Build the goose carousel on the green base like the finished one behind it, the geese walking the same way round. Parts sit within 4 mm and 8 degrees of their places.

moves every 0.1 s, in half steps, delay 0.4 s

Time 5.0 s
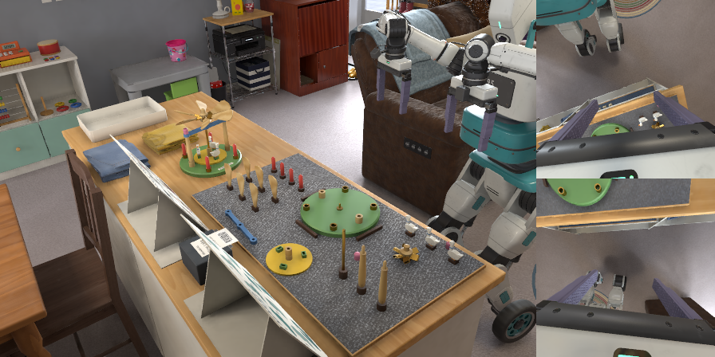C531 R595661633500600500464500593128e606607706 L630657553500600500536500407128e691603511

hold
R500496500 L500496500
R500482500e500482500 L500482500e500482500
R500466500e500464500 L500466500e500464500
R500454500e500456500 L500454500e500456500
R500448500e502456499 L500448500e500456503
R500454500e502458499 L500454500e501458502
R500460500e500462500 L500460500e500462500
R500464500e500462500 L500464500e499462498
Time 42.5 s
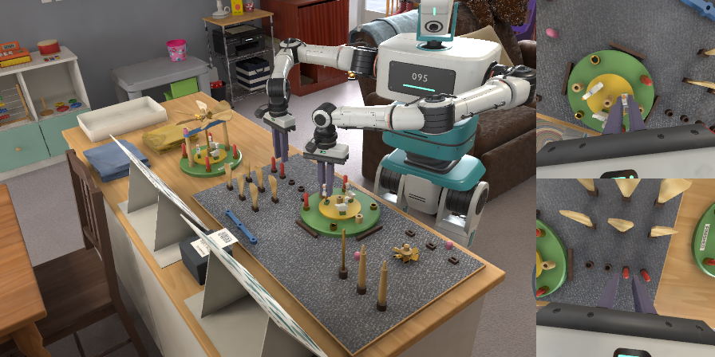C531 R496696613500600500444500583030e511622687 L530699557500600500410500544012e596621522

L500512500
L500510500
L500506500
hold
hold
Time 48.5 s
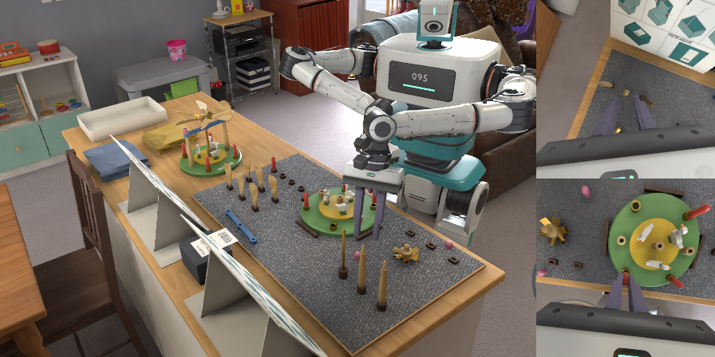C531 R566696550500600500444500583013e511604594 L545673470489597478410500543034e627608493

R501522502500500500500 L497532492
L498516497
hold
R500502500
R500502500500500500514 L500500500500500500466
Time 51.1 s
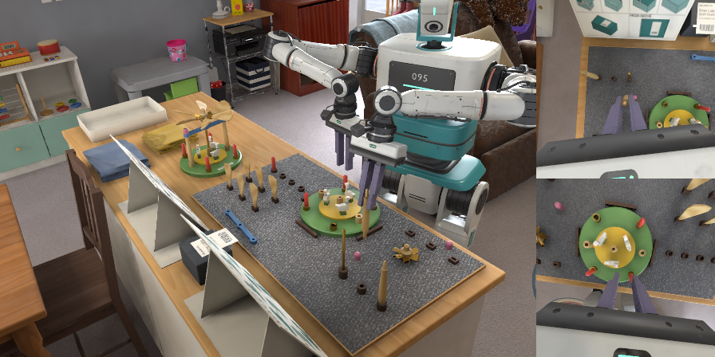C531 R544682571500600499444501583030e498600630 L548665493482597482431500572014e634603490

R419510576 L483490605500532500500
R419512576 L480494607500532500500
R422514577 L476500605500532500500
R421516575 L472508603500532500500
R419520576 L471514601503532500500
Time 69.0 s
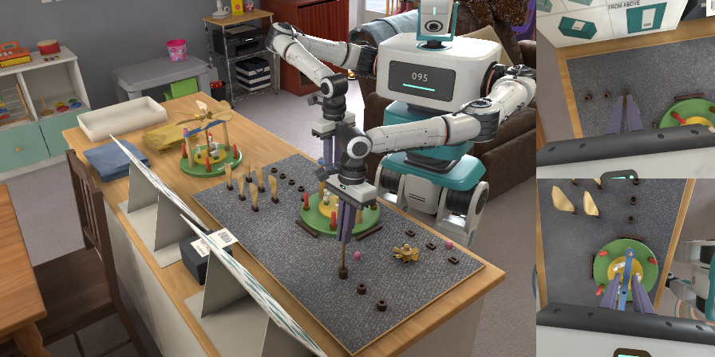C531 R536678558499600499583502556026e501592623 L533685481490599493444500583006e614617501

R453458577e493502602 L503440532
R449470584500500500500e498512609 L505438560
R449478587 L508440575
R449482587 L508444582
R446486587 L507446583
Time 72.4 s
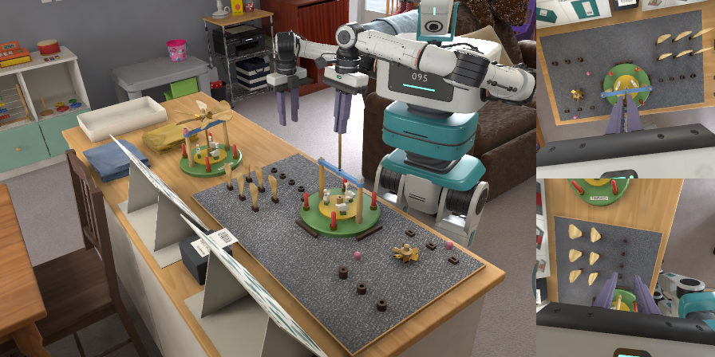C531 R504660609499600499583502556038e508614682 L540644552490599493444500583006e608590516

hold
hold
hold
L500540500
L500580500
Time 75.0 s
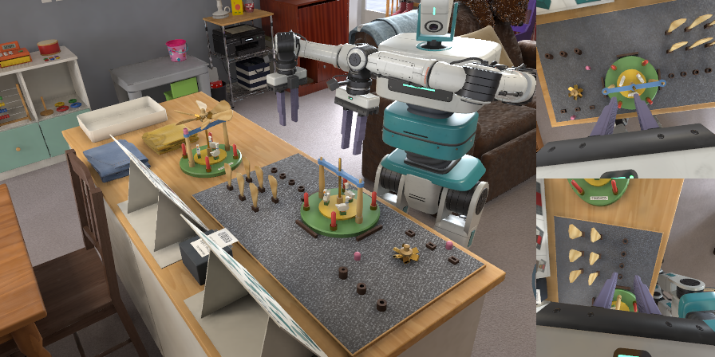C531 R504660609499600498583502556038e508614682 L549657548491599493444500583038e613596507

L569552449502500496500
L566554451501500494500
L564556453501500494500
L563560451502500496500
L562562452502500496500
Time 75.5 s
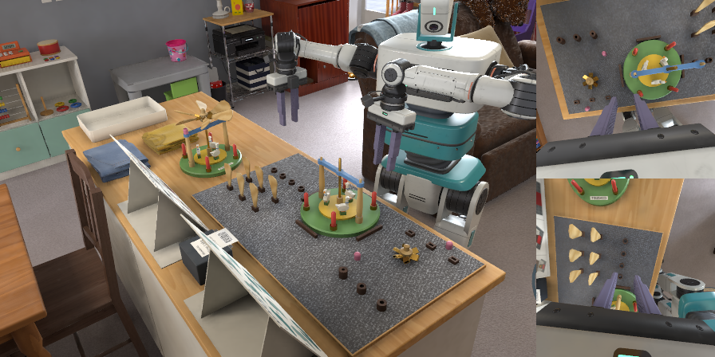C531 R504660609499600498583502556038e508614682 L572667532493600496444500583038e637602490

L560562453
R500500500 L560562453500500497500
L560564453502500496500
L560564453
L560564453500500497500e569522505
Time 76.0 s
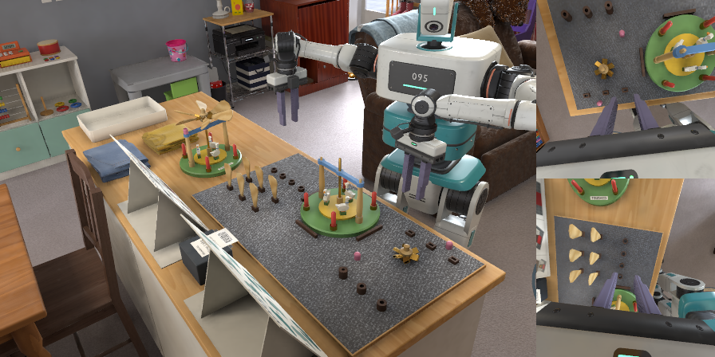C531 R504659609499600498583502556038e508614682 L588682520496600498444500583038e654610484

L559562456502500496500
L545552466
L527540479500498497500
L512522489
hold
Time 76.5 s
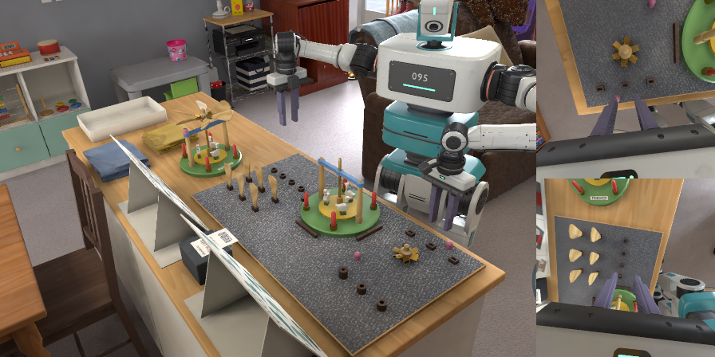C531 R504659609499600498583502556038e508614682 L605700507499600499444500583038e675619484

hold
hold
hold
L500506503
L501514504
L502518506
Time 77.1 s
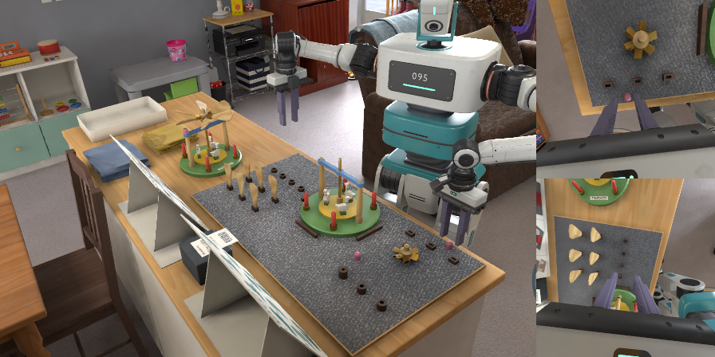C531 R504659609499600498583502556038e508614682 L611707503500600500444500583038e682623485

L499518506
L500522503498502501500
L500526500
L500516500500500500500
L500504500
hold
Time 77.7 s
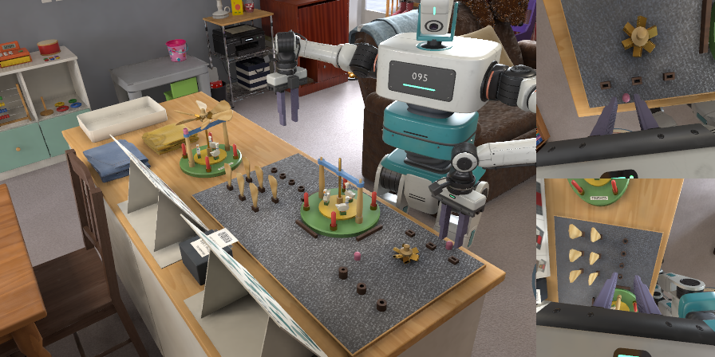C531 R504659609499600498583502556038e508614682 L611711505500600500444500583038e681624485

L501500502500500500462
hold
hold
hold
hold
hold
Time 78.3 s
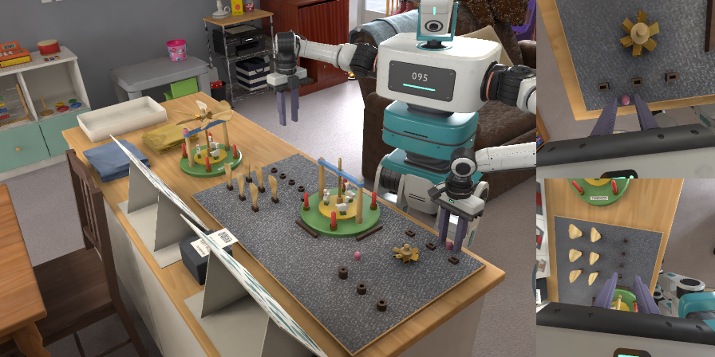C531 R504659609499600498583502556038e508614682 L611714505500600500444500583038e680626485

R502500496
R507502478499496498500
R512504455498492497500
R521508429498486497500e478450447
R529512409498482497500
R531516401497482495500
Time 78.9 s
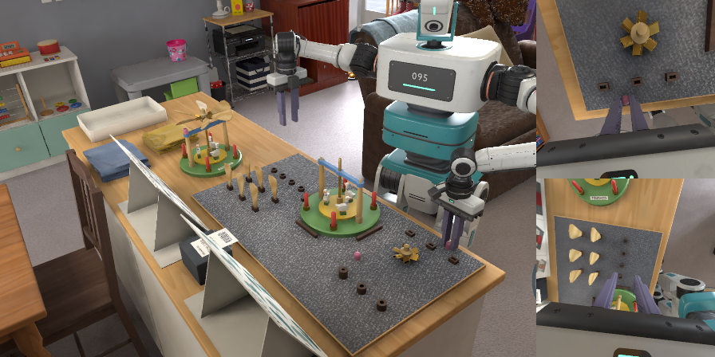C531 R504659609499600498583502556038e508614682 L611714505500600500444500583017e680626485

R529520399495482493500
R528524400495482493500
R531526401495482496500
R531528401495482496500e492482405
R529530402494482495500e498488406
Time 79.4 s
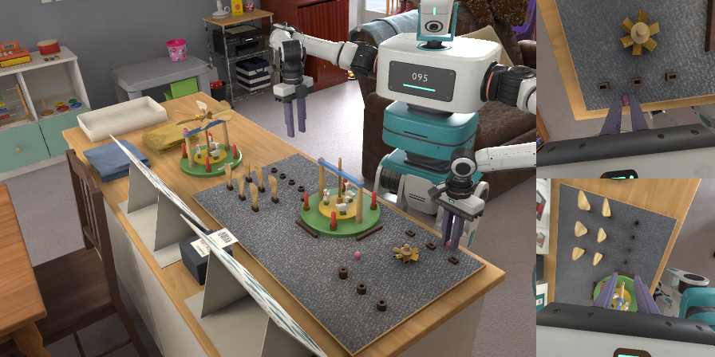C531 R511663586503600497574500568038e500599660 L611714505500600500444500583017e680626485

R529532402494480495500
R530534403495480493500
R530536406495482493500
R530538406495482496500 L500498500
R530540406495482496500 L500486500
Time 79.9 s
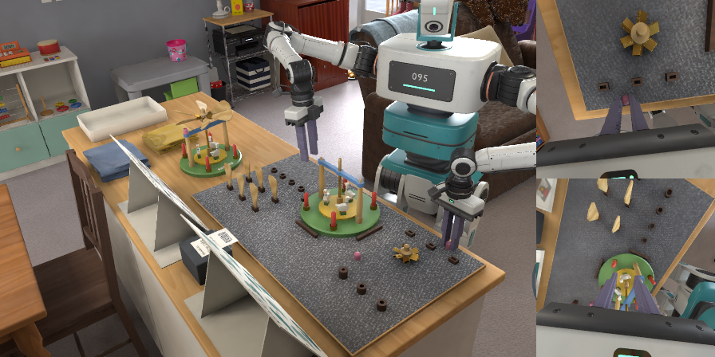C531 R519670562508600496562498578038e499595638 L611714505500600500444501583017e680626485

R531542408494482495500 L496472501500498500500
R532546409494482495500e531534415 L475452513500484500500e477478494
R533548411495482496500 L450436526500470500500e444472490
R531550412495482496500 L437434532500466500500e428476492
R532552414495482496500 L434436534500464500500e423474495
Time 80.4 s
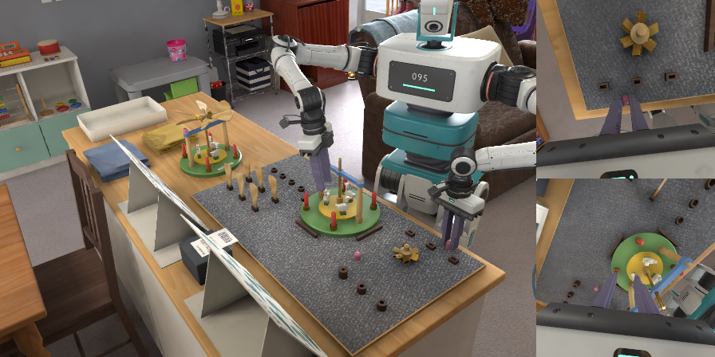C531 R528680536514599495547497588038e502601611 L611713505500600500444500583017e680625485

R535556417495482496500 L432436535500464500500
R533558425495482496500 L433436537501464502500
R527552444495486496500 L433438537501464502500
R519542465496490498500 L432438535501464502500
R509524484497494500500 L432438535500464500500
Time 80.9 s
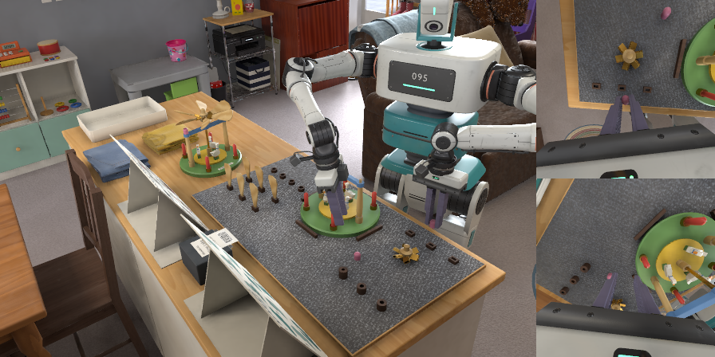C531 R537694511520598495530498595038e514613588 L598697511500600499425501566017e666619483

L430440537500464500500
L427444539501464502500
L426448537501464502500e429460538
L422458538498464501500e428464543
R500500500 L421472541498466501500
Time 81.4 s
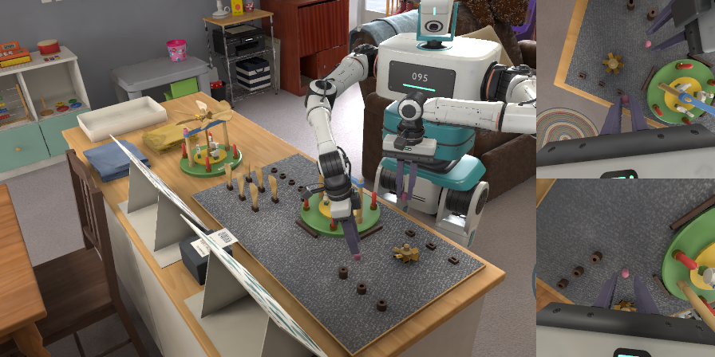C531 R545706498524597496519500598038e528625575 L579679521501600499407501536017e645610486

L440498532500474503500
L462518519500480503500
L483518507
L496506501
hold
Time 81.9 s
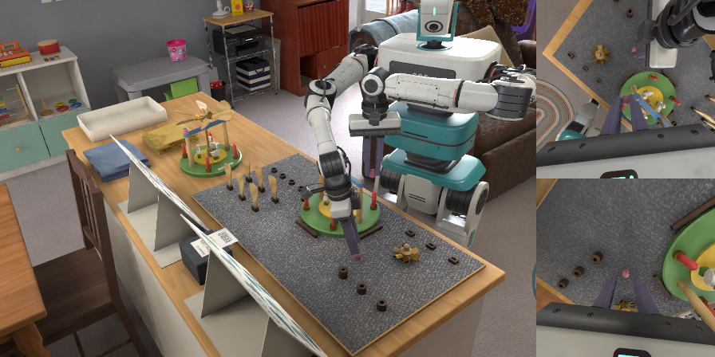C531 R544706498524597495519500598038e528625575 L558666532501600499400501502017e623602497

hold
L500504500
L500506500502500499500
Re498512501
Re496524505
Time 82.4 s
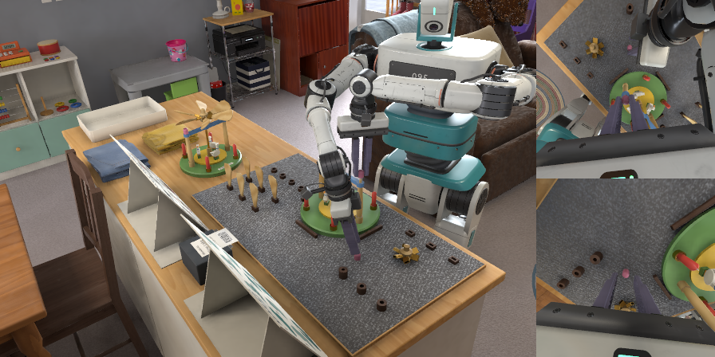C531 R544706498524597495519500598038e528625575 L552669534500600499400500493017e619603499

Re498530504
Re501532502
Re502532503
Re506536501
Re507532500
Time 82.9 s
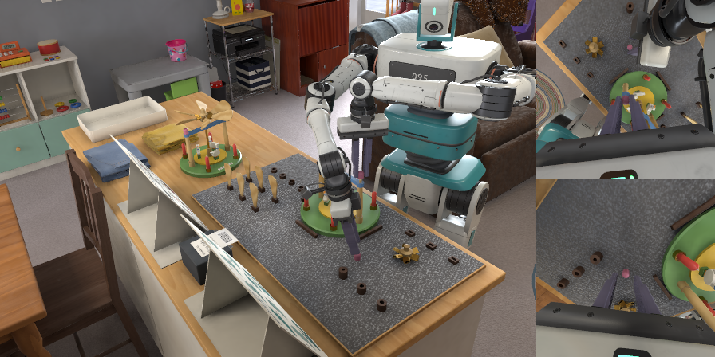C531 R544706498524597495519500598038e527629576 L552670534500600500400500493017e619603499

Re509528499
Re512530499
R502504499e513528501 L500502500
R503520498e515524497 L500508500
R508534497 L500514500
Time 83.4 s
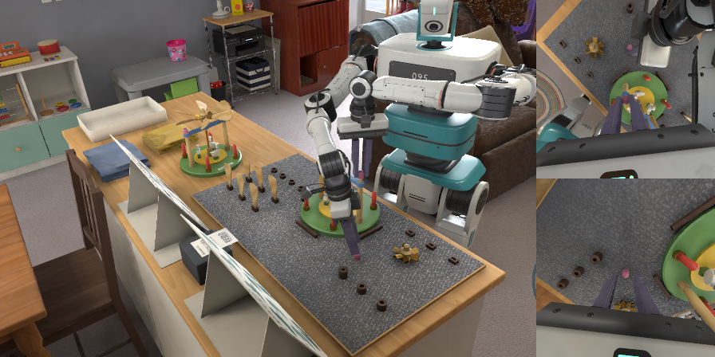C531 R544706498524597495519500598038e528636577 L552670534500600500400500493017e619603499

R509536496 L500518500
R506528498500500500500 L500516500
R503516500 L499508498
L499502498
hold
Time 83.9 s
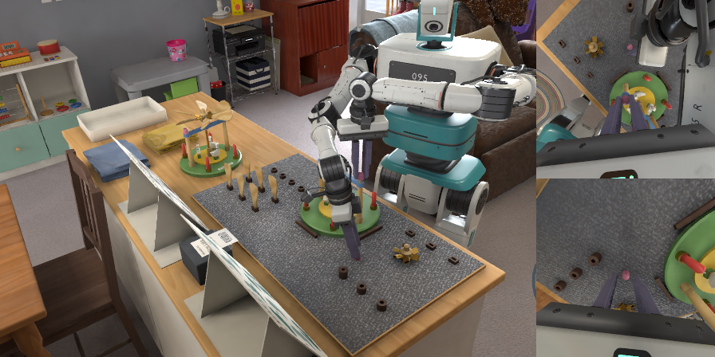C531 R545710498524597495519500598038e532643576 L553671534500600500400500493017e619604499

R500500500500500500462 L500500500500500500515
hold
hold
hold
hold
hold
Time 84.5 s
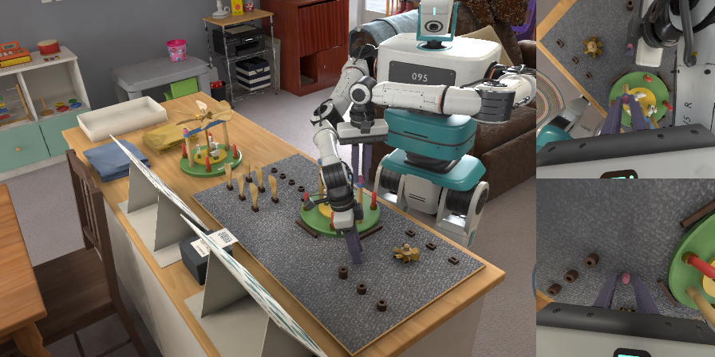C531 R546714498524597495519500598038e533645576 L552673534500600500400500493017e619605499

R500498500 L500496500
R500486500 L500476500
R495472503 L506454501500498500504
R477454523 L527442500501484502500
R458442544 L553442495504470502500
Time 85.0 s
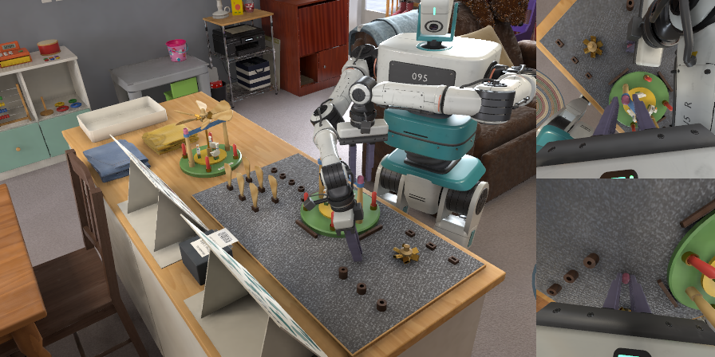C531 R546714498524597495519500598017e533645576 L552673534500600500400500493032e619605499

R450440557 L570460478504466502500
R451444566 L578484458503464500500
R456446570 L575506443504464502500
R463444572 L567522436504464502500
R468442573 L555538432504464499500
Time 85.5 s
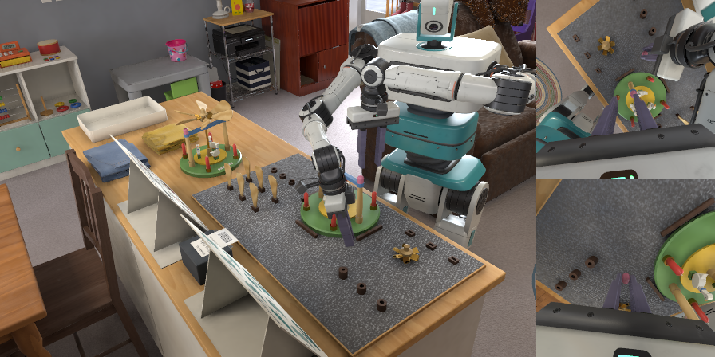C531 R540703504523597494519501598017e525643581 L560660533498600501402499478036e625599496

R472442576 L544550430504464499500
R476442578e455464565 L532560434504464502500
R480444580e456452570 L521568436504464502500
R486446581e463452572 L510574442503466500500
R492448583e470456575 L499580447503466500500
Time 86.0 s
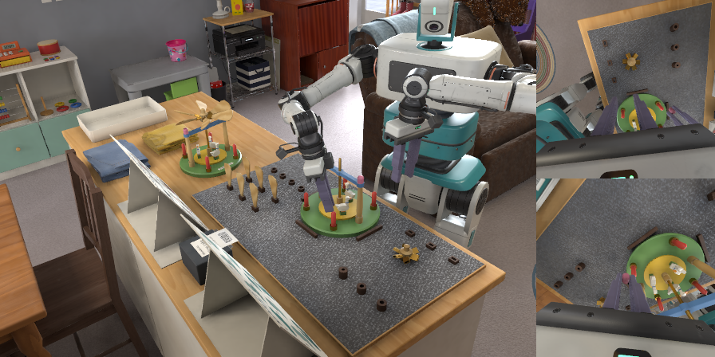C531 R528687524523597494519501598017e509641599 L579665517495600504416498446036e649602486

R498452587 L489584456502464503500
R504458590e483476577 L484584467502464503500
R513468591e488474584 L485570479501472502500
R519484589e493480581 L488552489501482502500
R519504569 L490526497500490503500
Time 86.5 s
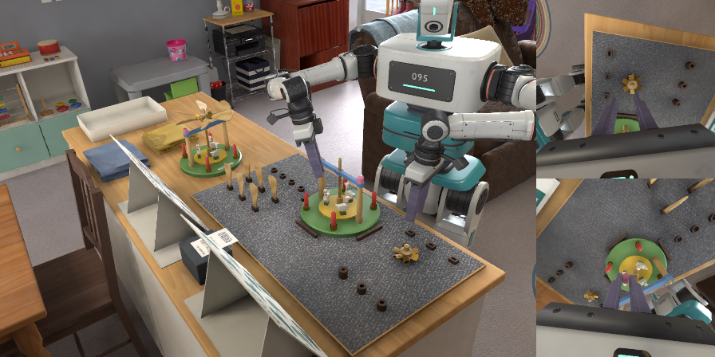C531 R524672547523597494519501598017e497630619 L582686500492600506439500421036e661612483

R515516543 L497506500
R508514519
hold
hold
hold
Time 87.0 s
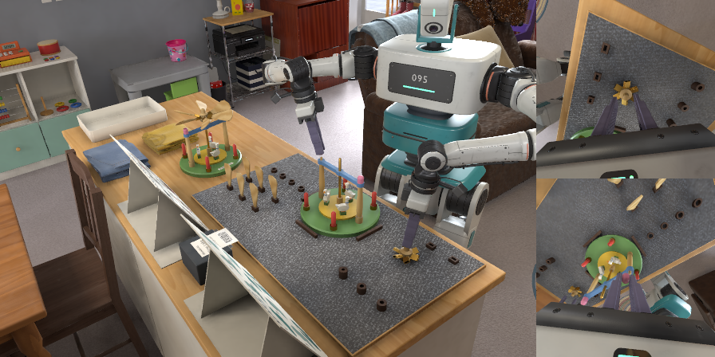C531 R527667569523597495519501598017e494625641 L579700496489599505456500410036e660621483

R500504497
R500508497 L500504500
R499514498 L498518501e493500500
R499518498 L497532502502498499500
R500518500 L497534502
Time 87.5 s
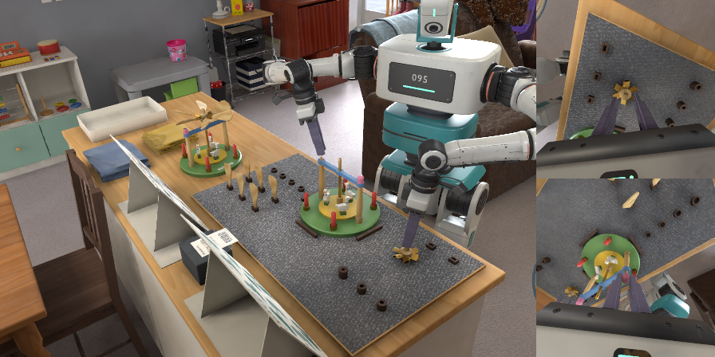C531 R528669570524597495519500598017e495626643 L579700496489599505456500410036e660620483

R501518502 L498530501
R500510500 L498516501
hold
hold
R500502500500500500515 L500500500500500500464
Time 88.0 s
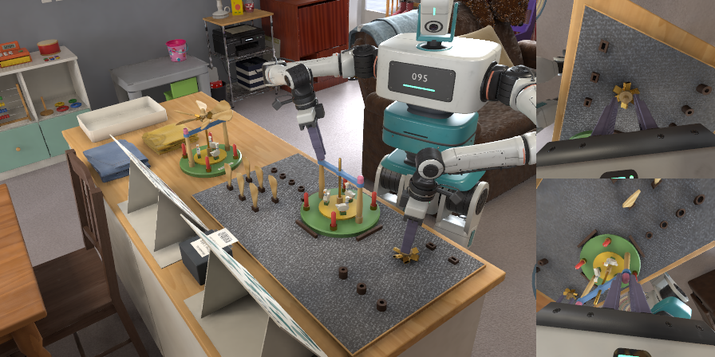C531 R528673570524597495519500598017e495627643 L578706497490599506457501410036e658622483

hold
hold
hold
hold
hold
R500496500 L500498500
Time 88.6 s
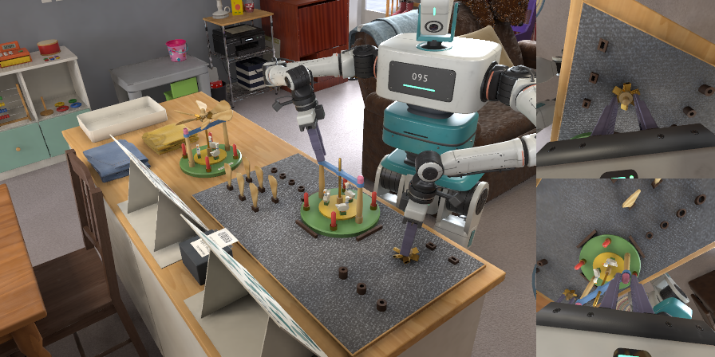C531 R528674570524597495519500598032e495627644 L578708497489599505457500410036e658623483

R494476502 L500486500
R485458503500502500490 L498468501500502500500
R465458505502516503500 L491436511500516503500
R444472507506530508500 L483408524499532506500
R432494508507536510500 L476400536501538504500
